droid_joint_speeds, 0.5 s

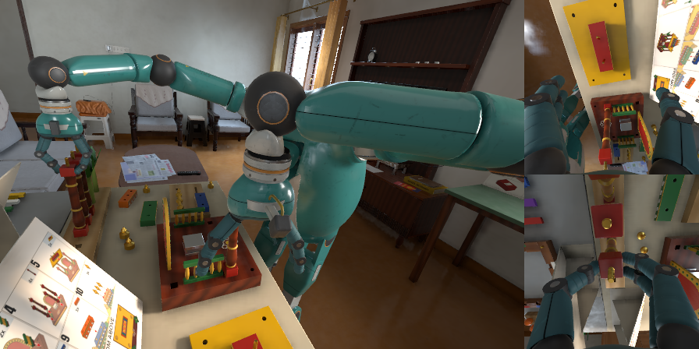R joints 109 57 -102 57 -65 82 40, 605 -316 246, 0 0 -100, -94 35 0, 26, tips 0 -23 145, 12 20 146, -12 21 146. L joints 101 76 -77 104 -76 89 20, 461 261 273, 1 0 -100, 86 -51 1, 126, tips 0 74 145, 12 -73 147, -12 -73 147. Torso joints 470. Base. Camera 673 456 539, -67 -63 -38, -72 69 12

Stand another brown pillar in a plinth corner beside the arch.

[0.21, -0.14, 0.04, -0.13, 0.06, 0.23, -0.35, 0.91, 0.000, 0.000, 0.000, 0.000, 0.000, 0.000, 0.000, 0.000, 0.000, 0.00, 0.00, 0.00, 0.00, 0.00, 0.00, 0.00, 0.00, 0.000, 0.000, 0.000, 0.000, 0.000, 0.000, 0.000, 0.000, 0.000, 0.000, 0.000, 0.000, 0.000]
